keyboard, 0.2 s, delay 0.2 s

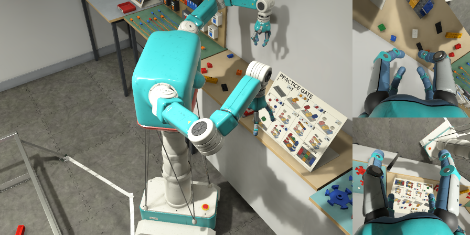R 240 966 1041, -1 100 0, 2 0 100, 126, tips 0 -73 123, 72 0 123, 0 72 123, -72 0 123. L 393 1054 1734, -1 100 0, -91 -1 -41, 42, tips 0 27 123, 27 0 123, 0 -28 123, -27 0 123. Base. Camera 1375, -3 67 74, 100 5 0

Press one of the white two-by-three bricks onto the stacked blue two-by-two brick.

R> a1 L> a1 s1 B -1 3 -3.5
